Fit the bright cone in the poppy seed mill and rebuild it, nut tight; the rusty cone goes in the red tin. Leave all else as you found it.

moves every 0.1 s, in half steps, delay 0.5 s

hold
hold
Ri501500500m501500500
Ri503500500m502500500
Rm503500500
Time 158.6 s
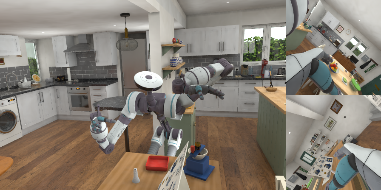C511 R430617588585505447447501415119t521486652i530630654m506630655e401712703 L600569562530528409405500469119t521513652i530370654m506370654e651537656

Ri503501500
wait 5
Li501500500m501500500
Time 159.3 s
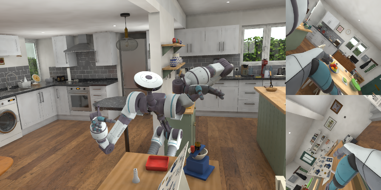C511 R430617588585505447447501415119t521486652i534630654m509630655e401712703 L600569562530528409405500469119t521514652i530371654m506370654e651537656

Li503500500m502500500
Lm503500500
Li503499500
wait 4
R500496500 L500496500
R500488500e489482511 L500488502e500488502
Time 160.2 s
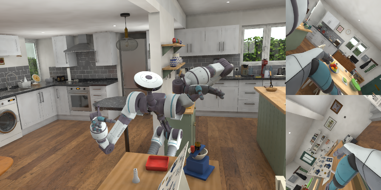C511 R430617588585505447447501415119t521486652i534630654m509630655e401712703 L600569562530528409405500469119t521514652i534370654m509370654e651537656

R500476502e484466518 L502478502e499476504
R500466502e486456518 L502468502e499464504
R502460502e486450514 L502460502e499458504
R502450500e483444510 L500450502e499454506
R500448500e483444508 L500450500e499454506
R498452500e487448506 L500452500e499456506
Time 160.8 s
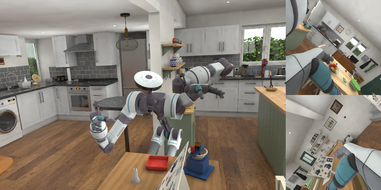C511 R430614588585505447447501415119t521486652i534630654m509630655e398708705 L600567562530528409405500469119t521514652i534370654m509370654e651534657

R500458500e493454507 L500456500e499458504
R500458500e495454507 L500458500498500500500e499458504
R500460500e495456509 L500462500e500458502
R498460500498500502500e495456507 L500460500e500458502
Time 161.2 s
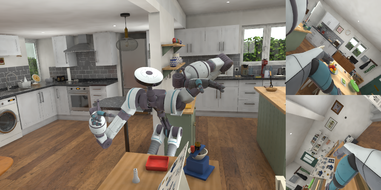C511 R430602588585505447447501415119t521486652i534630654m509630655e395696707 L600555563530528409405500468119t521514652i534370654m509370654e650525658

R500460500e497456508 L500460500e500460502
R500458500500500500500e495454505 L500458500e499458504
R500460500e497456508 L500460500e500458502
R500460500e497454508 L500460500e500458502
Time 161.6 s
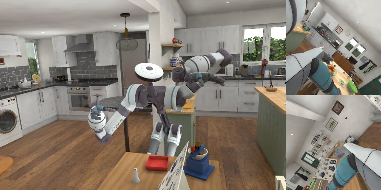C511 R430594588585505447447501415119t521486652i534630654m509630655e393686708 L600547563530527409405500468119t521514652i534370654m509370654e650515659

R500458500e495454507 L500458500500500502500e499458504
R500456500e495452505 L500458500e499456504
R500458500e497452508 L500460502e500456502
R500458500e497452510 L500458502e500454502
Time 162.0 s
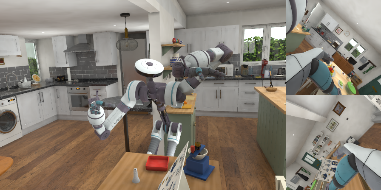C511 R430585588585505447447500415119t521486652i534630654m509630655e392676709 L600538563530527409405500468119t521514652i534370654m509370654e650506659

R500460500e498452512 L500458500e498454500
R500460500e500452512 L500460500e498452500
R500460500e500450514 L500460498e498450500
R500466500e502450518 L500464498e496448498
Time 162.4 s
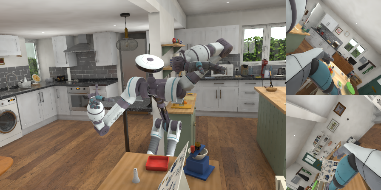C511 R430576588585505447447500415119t521486652i534630654m509630655e391665711 L600529563530527408405499468119t521514652i534370654m509370654e650496660

R498476500e505454525 L498474498e497448492
R498488500e503468521 L498486498502500498500e495464491
R498500498502500498500e498486512 L499496496e497484494
L499502496e498498498
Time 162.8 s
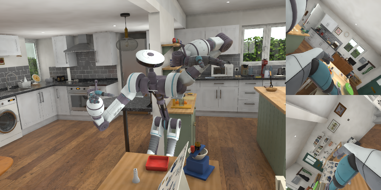C511 R430567588585505447447500415119t521486652i534630654m509630655e391654713 L600520563530527409405499468119t521514652i534370654m509370654e649486660

hold
hold
hold
L500498502
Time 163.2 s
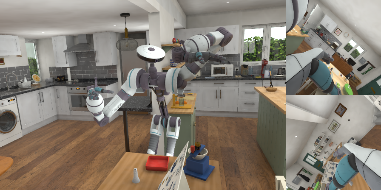C511 R430565588585505447447501415119t521486652i534630654m509630655e392648717 L600516562530528409405500468119t521514652i534370654m509370654e648478658

B501500505
B503500516
B506500529
B509500540
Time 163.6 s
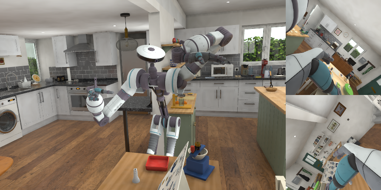C511 R430564588585505447447502415119t521486652i534630654m509630655e392648717 L600516562530528409405500468119t521514652i534370654m509370654e648478658

B511501550
B513501559
B514501567
B515501572
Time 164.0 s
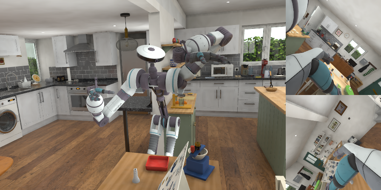C511 R437564581588505452452502412119t521486652i534630654m509630655e391648710 L609516565536528411407500463119t521514652i534370654m509370654e650478662

B516502575
B517502577
B516501576
B515501574
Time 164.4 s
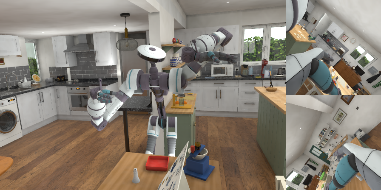C511 R458564563594505467467502406119t521486652i534630654m509630655e393647681 L630516575549528418414500449119t521514652i534370654m509370654e656478679

B515501569
B513501562
B511501553
B509501544
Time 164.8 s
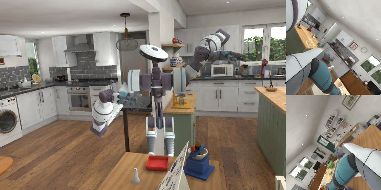C511 R494564544599505490490502401119t521486652i534630654m509630655e403647644 L659516595567528431428500430119t521514652i534370654m509370654e660478703

B507500533
B505500522
hold
hold
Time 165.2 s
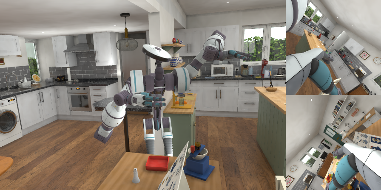C511 R529564535599505510510502401119t521486652i534630654m509630655e418647616 L680516619580528446444500417119t521514652i534370654m509370654e659478723

hold
hold
hold
hold
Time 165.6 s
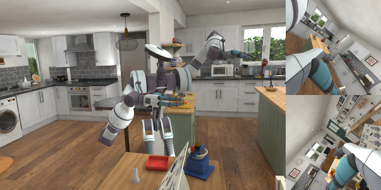C511 R538564534599505516516502401119t521486652i534630654m509630655e425647606 L684516626583528451449500414119t521514652i534370654m509370654e658478730

hold
L500502500
L502508500499500504500
L506520499497502510500e507510507
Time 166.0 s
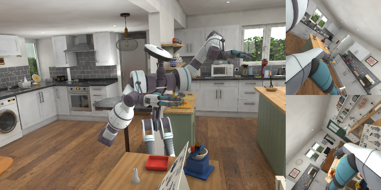C511 R538564534599505515515502401119t521486652i534630654m509630655e425647607 L684516625583528451449500414119t521514652i534370654m509370654e658478729

L510530497496504516500e509512511
L512540498495504522500e514518514
L511550495493504525500e518524514
L509562493490504531500e522530517
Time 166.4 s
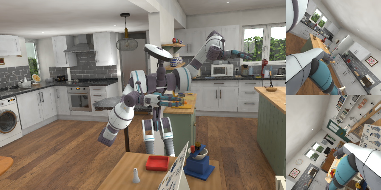C511 R538564534599505515515502401119t521486652i534630654m509630655e425647607 L684517625582528451449499414119t521514652i534370654m509370654e658478729

L505570489487506537500e526536519
L500578486484506542500e527540522
L492586481484506548500e532546520
L483588476481506552500e534552520
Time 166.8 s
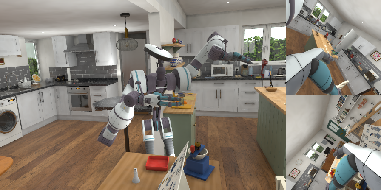C511 R538564534599505515515502401119t521486652i534630654m509630655e425647607 L686526624576538447447488416119t521514652i534370654m509370654e661482732

L472588470477506555500e536558521
L458586464474506561500e538562521
L447578457471504567500e538568517
L436568449469502569500e541572513
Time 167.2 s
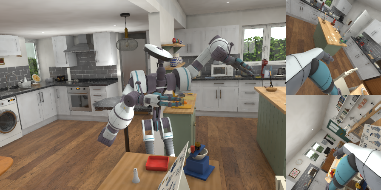C511 R538564534599505515515502401119t521486652i534630654m509630655e425647607 L686544621560552439452462421119t521514652i534370654m509370654e667491736

L425556442467500572500e541578507
L417540437464498576500e542580505
L414524433464496578500e540584499
L414504429466492580500e539584491
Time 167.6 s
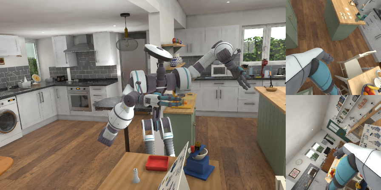C511 R538564534599505515515502401119t521486652i534630654m509630655e425647607 L674565610528559424479427435119t521514652i534370654m509370654e675503739

L419488425467490583500e539586483
L427468424467488584500
L439456424469484585500
L451448423473482585500
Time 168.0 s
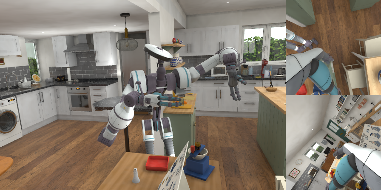C511 R538564534599505515515501401119t521486652i534630654m509630655e425647607 L658572598505547412520413455119t521514652i534370654m509370654e684520739

L465446423477480586500
L480448421483478585500
L492452420488476581500
L502462422492474578500
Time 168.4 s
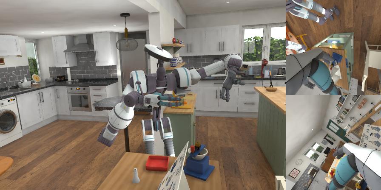C511 R538564534599505515515502401119t521486652i534630654m509630655e425648606 L641565581494523403573435480119t521514652i534370654m509370654e692537734

L510474421498474576500
L512486421503474573500
L512500423507474567500
L510512425514474564500e508542420
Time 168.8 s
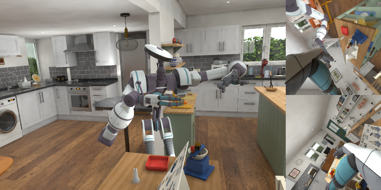C511 R538564534599505515515502401119t521486652i534630654m509630655e425648606 L637554564502509400600491501119t521514652i534370654m509370654e698552723

L505524426517474559500e506530422
L503536428521474557500
L498552435526476552500
L495554447527476544500e497516431
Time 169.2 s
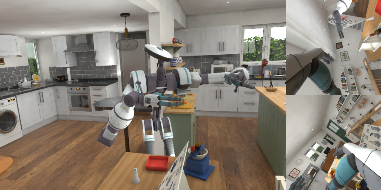C511 R538564534599505515515502401119t521486652i534630654m509630655e425648606 L641552548515517403588543521119t521514652i534370654m509370654e701565709

L487558456526478536500e494510433
L484558466526480532500e494506439
L481560471527482528500e493506443
L481554477525484523500e492502449
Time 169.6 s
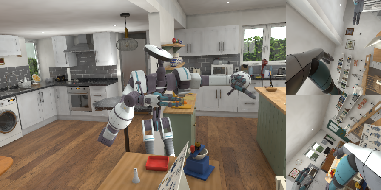C511 R538564534599505515515502401119t521486652i534630654m509630655e425648606 L642560533520539410558569543119t521514652i534370654m509370654e701571693

L480552483524486517500e492498453
L479546489522488515500e491496457
L481540492519490512500e493496463
L485532494517492510500
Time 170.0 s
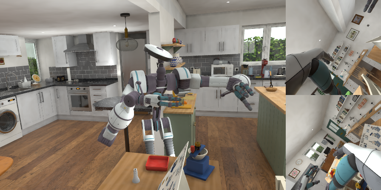C511 R538564534599505515515502401119t521486652i534630654m509630655e425647607 L640574525520561423531570564119t521514652i534370654m509370654e700572679

L486526498515494508500
L492518499509494505500
L494512499506496503500
L496508499504498501500
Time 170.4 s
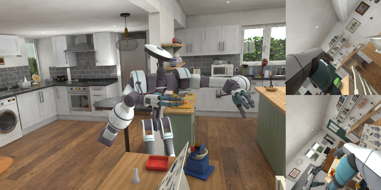C511 R538564534599505515515502401119t521486652i534630654m509630655e425648606 L635585523518575436517562577119t521514652i534370654m509370654e698572670

hold
hold
hold
hold
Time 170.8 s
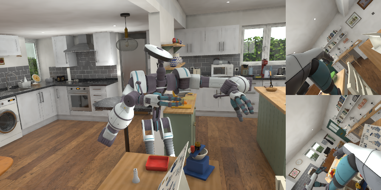C511 R538564534599505515515502401119t521486652i534630654m509630655e425648606 L633590523517581443511556582119t521514652i534370654m509370654e697572666

R504498499
R509496495498500500500e502494496
R513494492496502498500e501492492
R516490488496502498500e502490488
R522490485496502498500e504490482
R526484483493502495500e507484479
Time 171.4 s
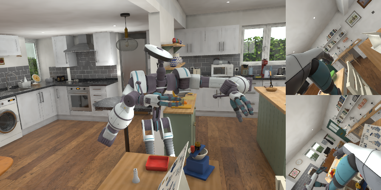C511 R538564534599505515515502401119t521486652i534630654m509630655e425648606 L633590523517581444511555583119t521514652i534370654m509370654e697572666

R532486484493502495500e507486479
R537480482493502495500e510482473
R541478481491504495500e510478471
R545480482489504495500e510476471
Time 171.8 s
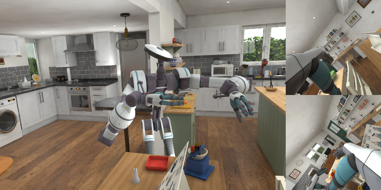C511 R543561531599503514514498401119t521486652i534630654m509630655e426645603 L633590523517581444510555583119t521514652i534370654m509370654e697572666

R547478482487502494500e510472469
R551478482485502494500e511470465
R554478485483502494500e511466463
R556478489482500496500e513464463
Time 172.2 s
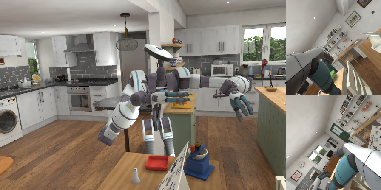C511 R550558527599501513513492401119t521486652i534630654m509630655e427641597 L633590523517581444511555583119t521514652i534370654m509370654e697572666

R559476493480500495500e515460464
R561480496478498495500e513456461
R563484500476498495500e513454461
R562488504476496497500e513452463
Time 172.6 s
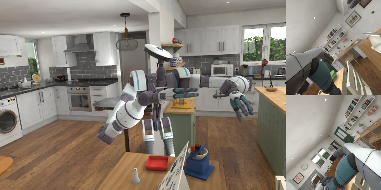C511 R561553524599498512511480403119t521486652i534630654m509630655e429634590 L633591523517581444510555583119t521514652i534370654m509370654e697572666

R561492510474494499500e513448463
R559496514472492500500e511442465
R556504517470490500500e508440467
R554508521469488502500
